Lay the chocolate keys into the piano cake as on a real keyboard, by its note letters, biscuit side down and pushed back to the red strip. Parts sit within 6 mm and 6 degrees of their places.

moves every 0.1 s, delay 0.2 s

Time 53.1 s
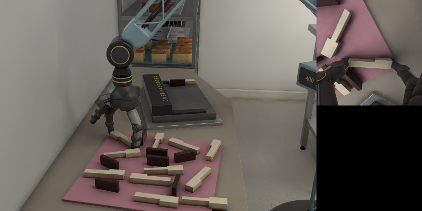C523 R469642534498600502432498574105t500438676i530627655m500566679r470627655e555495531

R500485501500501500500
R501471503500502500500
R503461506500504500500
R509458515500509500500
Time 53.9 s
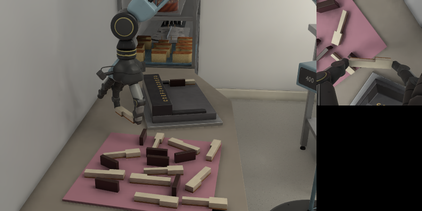C523 R473622543498600502447497585105t500438677i530627655m500567679r470627655e565483533

R531499558500534499500
R532500559501534500500
R532500560501534499500
R532499559500535499500
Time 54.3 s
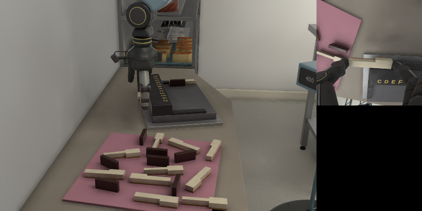C523 R486620566499600502492498600105t500438677i530627655m500567679r470627655e570477538

R532500559500535499500
R532500560501534500500
R532500559501534500500
R532500560501535499500
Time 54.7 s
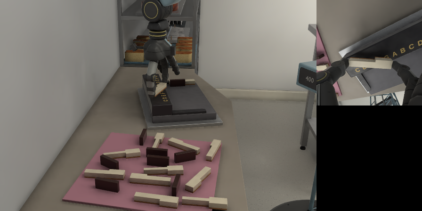C523 R499620591501600502542498591105t500438677i530627655m500567679r470627655e572474544

R532500559500535499500
R531501559500534499500
R531501557501532500500
R527505550501528500500
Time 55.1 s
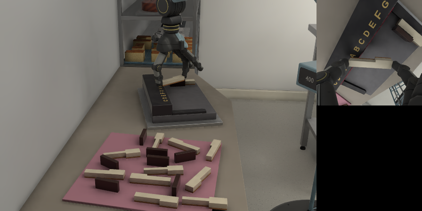C523 R514620619502600501585498553105t500438677i530627655m500567679r470627655e570475554

R522508540501523499500
R515508528501516499500
R509505517501510500500
R504502507
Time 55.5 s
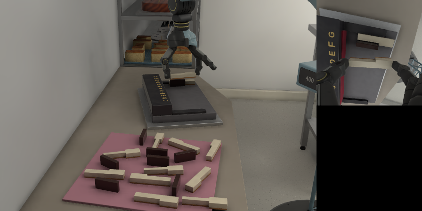C523 R523622636503600500597497523105t500438677i530627655m500567679r470627655e567478559

R501501502
hold
R500499500500500500500
R500500500
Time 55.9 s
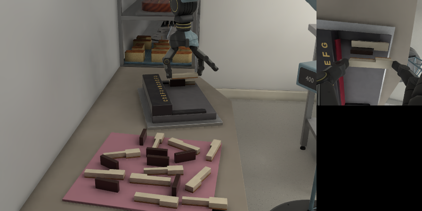C523 R524624639503600501599497517105t500438677i530627655m500567679r470627655e566480561

R499505499
R499510497499500500500
R499515498
R500517501
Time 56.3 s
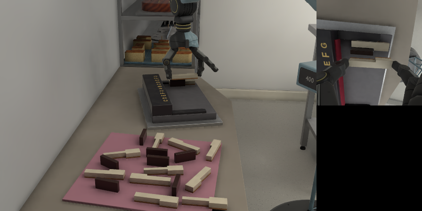C523 R524625638502600501599497517105t500438677i530627655m500567679r470627655e565480562

R500517503
R499514504
R499509505
R499505505
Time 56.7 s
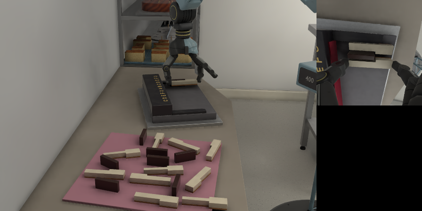C523 R524632639503600500599498517105t500438677i530627655m500567679r470627655e562485565

R500502504
R500500503
hold
hold
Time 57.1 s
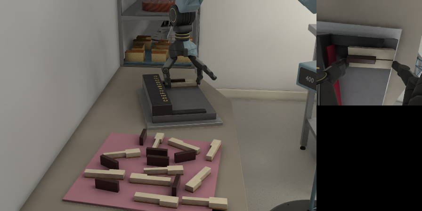C523 R523634641502600500599498517105t500438677i530627655m500567679r470627655e561486566

hold
Rt500494500m500504500
Rt500493499
Rt500491499m500505500
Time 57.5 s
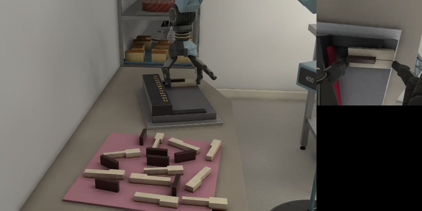C523 R523634641502600500599498517106t500438677i530627655m500567679r470627655e561486566

Rm500502499
Rt500496500
hold
Rt500499500
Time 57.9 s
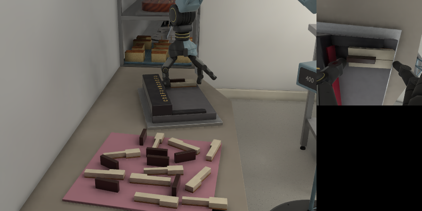C523 R523634641502600500599498517117t500430676i530627655m500571678r470627655e561486566

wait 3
R500494500i500498502m500498500r500498502
R500485499
R500474497500498500500
R499468492500494500500
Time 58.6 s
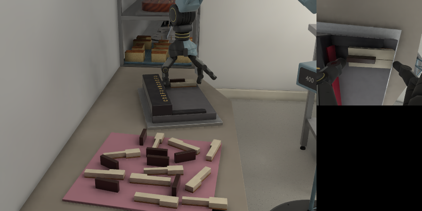C523 R523632641502600500599498517117t500429676i530626656m500570678r470626656e562484565

R498473483500485499500
R496483472500475499500
R493493459500464499500
R492497450500456500500
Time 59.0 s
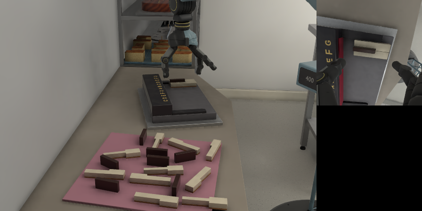C523 R523621636503600500595497532117t500429676i530625657m500569678r470625657e569477560

R492500444500452500500
R491500442500450500500
R491500442500449500500
R491499441500449500500
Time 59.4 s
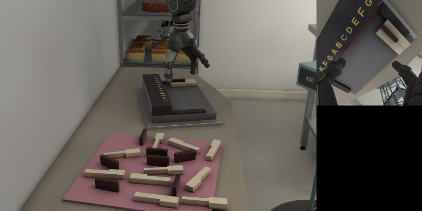C523 R520620615502600503556497582117t500429676i530625657m500569678r470625657e578469555

R492499442500449500500
R492500442500449500500
R492500441499449499500
R491500442499449500500
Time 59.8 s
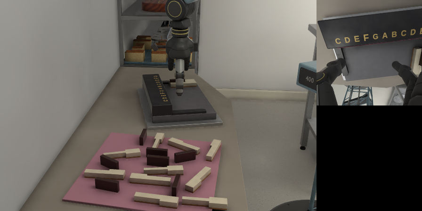C523 R516620594500600504493496600117t500429676i530625657m500569678r470625657e583465552

R491500442499449500500
R492500443500449500500
R491500442500449500500
R491500442499449500500e499500504
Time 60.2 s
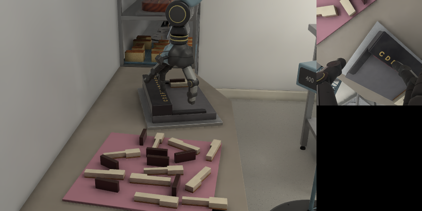C523 R513620566498600503420496560117t500429676i530625657m500569678r470625657e587463549

R492499443499449500500
R492499443499449500500
R492500442499449500500
R491501442499450500500
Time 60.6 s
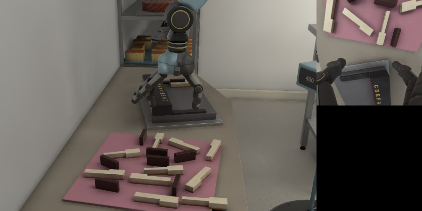C523 R510620545496600501400496498117t500429676i530625657m500569678r470625657e587463549

R491500443499450500500
R491500442498449500500
R491500442498449500500
R491500443499449500500
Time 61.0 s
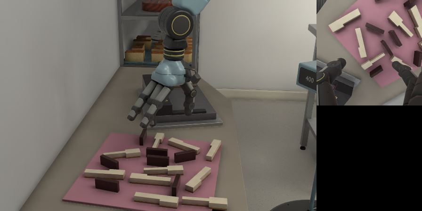C523 R506620517497600498435497424117t500429676i530625657m500569678r470625657e580467548

R491500442499449500500
R491501442499449500500
R491502443499449500500
R491504442499449500500
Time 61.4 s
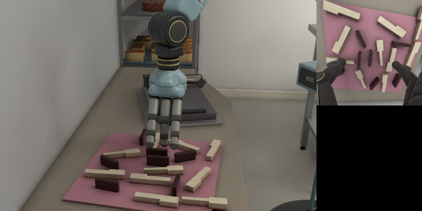C523 R502620492501600496505496400117t500429676i530625657m500569678r470625657e570476546

R491510442499449500500
R491517444499451501500
R493522451499457501500
R495522460499465500500
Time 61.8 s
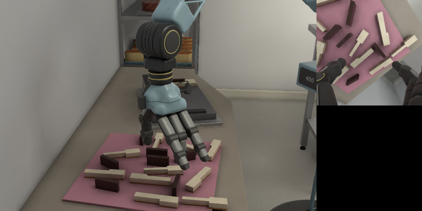C523 R499622471504600497565495424117t500429676i530625657m500569678r470625657e561486542

R496517473499476500500
R497511484499486501500
R500504493499494501500
R500501498
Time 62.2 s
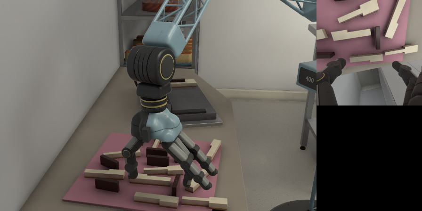C523 R497630454506600499595494468117t500429676i530625657m500569678r470625657e551501535

hold
R500500500500500500500
hold
R500501500
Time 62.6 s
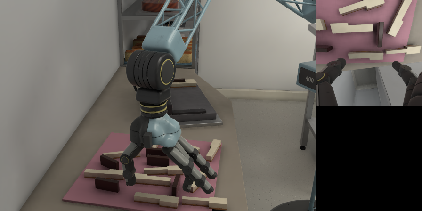C523 R496632452505600499596494473117t500429676i530625657m500569678r470625657e550502534

R498507502
R497514502500500501500
R497520502
R499521501
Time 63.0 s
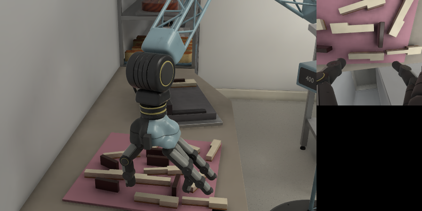C523 R496633452505600499596495473117t500429676i530625657m500569678r470625657e549503533

R499516501
R499511500
R500505500
hold
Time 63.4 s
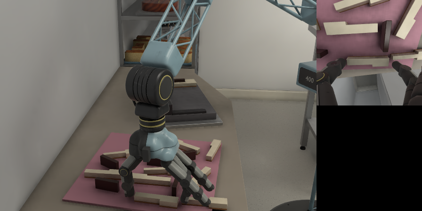C523 R495641453505600499596495473117t500429676i530625657m500569678r470625657e547508532

hold
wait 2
Rt500506501i500502498m500493501r500502498
hold
Rt500505500m500493501
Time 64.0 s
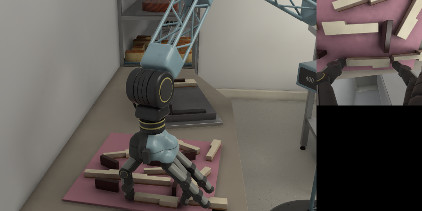C523 R495642453505600499596495473116t500429676i530625657m500569678r470625657e547508532

Rt500503500m500493501
Rt500503500m500493501
Rt500504500
Rm500494500
Rt500505500
Rt500506500
Rt500507500
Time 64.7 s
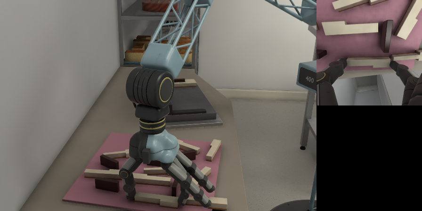C523 R495642453505600499596495473106t500434676i530627655m500563679r470627655e547508532

hold
hold
R500493500
R500484501500501500500
R501470503500503500500
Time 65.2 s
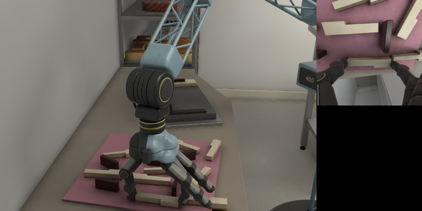C523 R495641453505600499596495473105t500435676i530627655m500564679r470627655e547507532

R501460507500506500500
R503457516500515500500
R505463526500525499500
R507476539500536499500
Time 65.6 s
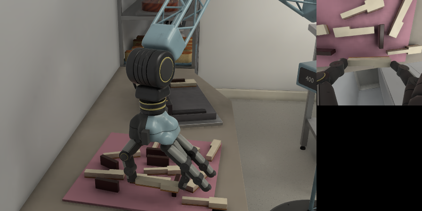C523 R496626456504600498593496463105t500435676i530627655m500564679r470627655e553497536

R508488548500544499500e524468520
R509496554500549499500e525470519
R509499555500551499500e526471514
R510500556500552499500e526472510
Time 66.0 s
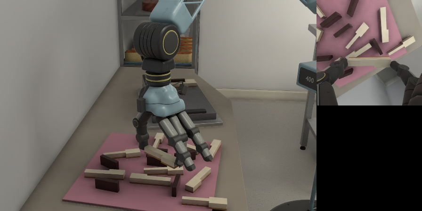C523 R498620472503600496562495422105t500435676i530627655m500564679r470627655e561486542

R510500556500552499500e526475507
R510500556501552499500e525478505
R510499555501552499500
R510499555501552500500
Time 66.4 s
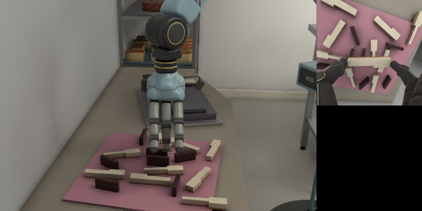C523 R502620496499600494490494401105t500435676i530627655m500564679r470627655e572474547

R510499556500551500500
R510500555500551499500
R509500556501552499500
R509500555501552499500
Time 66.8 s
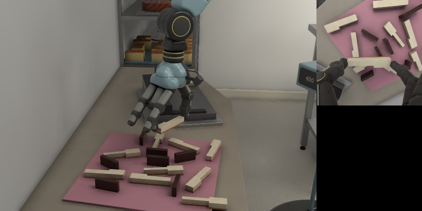C523 R507620522496600496418494443105t500435676i530627655m500564679r470627655e583465549

R510500555501552500500
R510500555501552500500
R510500555501551500500
R509499555501551500500
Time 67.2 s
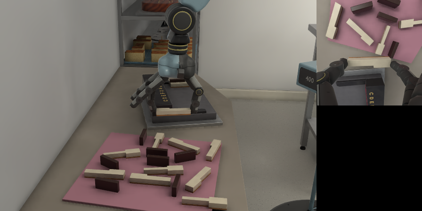C523 R510620542495600500400495507105t500435676i530627655m500564679r470627655e587463548

R509500556500552500500
R509500555500552499500
R509500555501551499500
R509500555501551499500
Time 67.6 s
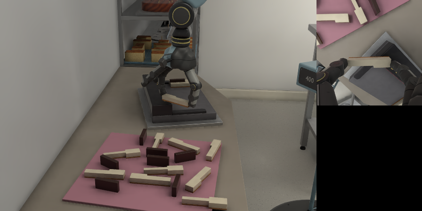C523 R514620569497600503440496580105t500435676i530627655m500564679r470627655e588462548

R509500555501552500500
R509500556501552500500
R509500556501552500500
R509501556501551499500e482513506
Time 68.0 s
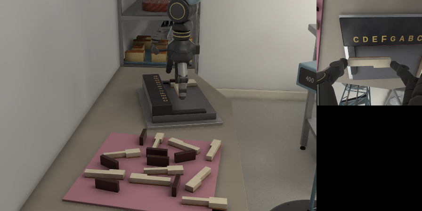C523 R518620592500600504513496599105t500435676i530627655m500564679r470627655e584465549

R509501556501551499500e480514508
R510501556501551500500
R509501553501550500500
R508504547501544500500
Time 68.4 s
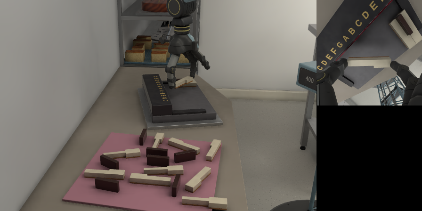C523 R522620615504600503578495563105t500435676i530627655m500564679r470627655e576471552

R507507539501536500500
R505507527500525500500
R504506517500515500500
R501503507501506500500
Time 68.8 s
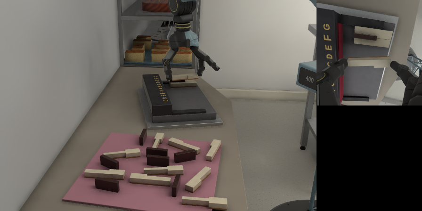C523 R525622632505600500599495513105t500435676i530627655m500564679r470627655e567478557

hold
hold
hold
R501505502500500500500
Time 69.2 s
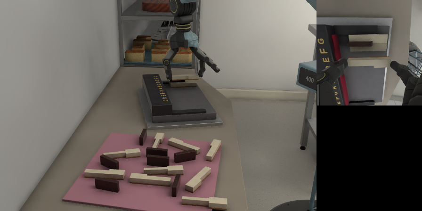C523 R525623634505600501600495508105t500435676i530627655m500564679r470627655e566480557

R501510503499500500500
R500515503
R499517502
R500517501
